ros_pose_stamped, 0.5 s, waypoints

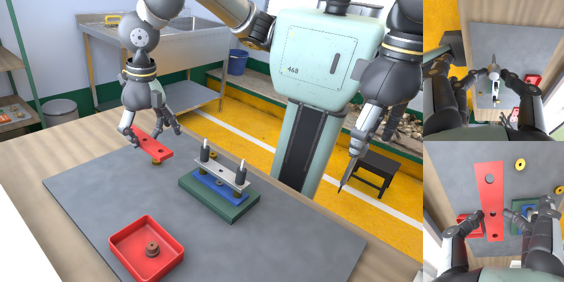R 630 -202 177, 0 0 -100, -99 13 0, 32, tips 0 -26 145, 23 85 142, 0 23 146, -23 81 144. L 518 213 296, 1 -1 -100, 99 -13 1, 20, tips 0 21 145, 23 -78 145, 0 -17 146, -23 -78 145. Base. Camera 998 221 532, -71 -46 -54, -59 81 8
right_pose: {position: {x: 0.6299, y: -0.2019, z: 0.1774}, orientation: {x: 0.661, y: -0.750, z: 0.000, w: 0.001}}
right_gripper: {position: 0.0316}
right_thumb: {thumb_x: 0.0000, thumb_y: -0.0260, thumb_z: 0.1445}
right_index: {index_x: 0.0230, index_y: 0.0849, index_z: 0.1425}
right_middle: {middle_x: 0.0000, middle_y: 0.0233, middle_z: 0.1464}
right_ring: {ring_x: -0.0230, ring_y: 0.0809, ring_z: 0.1441}
left_pose: {position: {x: 0.5181, y: 0.2131, z: 0.2955}, orientation: {x: 0.752, y: 0.660, z: 0.001, w: 0.005}}
left_gripper: {position: 0.0202}
left_thumb: {thumb_x: 0.0000, thumb_y: 0.0206, thumb_z: 0.1446}
left_index: {index_x: 0.0230, index_y: -0.0779, index_z: 0.1448}
left_middle: {middle_x: 0.0000, middle_y: -0.0173, middle_z: 0.1462}
left_ring: {ring_x: -0.0230, ring_y: -0.0780, ring_z: 0.1447}
base: {forward: 0.0000, left: 0.0000, turn_left: 0.000}

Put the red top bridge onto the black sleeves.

right_pose: {position: {x: 0.5296, y: -0.0729, z: 0.1987}, orientation: {x: 0.664, y: -0.748, z: 0.000, w: 0.002}}
right_gripper: {position: 0.0171}
right_thumb: {thumb_x: 0.0000, thumb_y: -0.0057, thumb_z: 0.1372}
right_index: {index_x: 0.0230, index_y: 0.0848, index_z: 0.1426}
right_middle: {middle_x: 0.0000, middle_y: -0.0095, middle_z: 0.1315}
right_ring: {ring_x: -0.0230, ring_y: 0.0803, ring_z: 0.1444}
left_pose: {position: {x: 0.5177, y: 0.2136, z: 0.2962}, orientation: {x: 0.752, y: 0.660, z: 0.002, w: 0.005}}
left_gripper: {position: 0.0053}
left_thumb: {thumb_x: 0.0000, thumb_y: 0.0076, thumb_z: 0.1396}
left_index: {index_x: 0.0230, index_y: -0.0788, index_z: 0.1446}
left_middle: {middle_x: 0.0000, middle_y: 0.0024, middle_z: 0.1374}
left_ring: {ring_x: -0.0230, ring_y: -0.0788, ring_z: 0.1446}
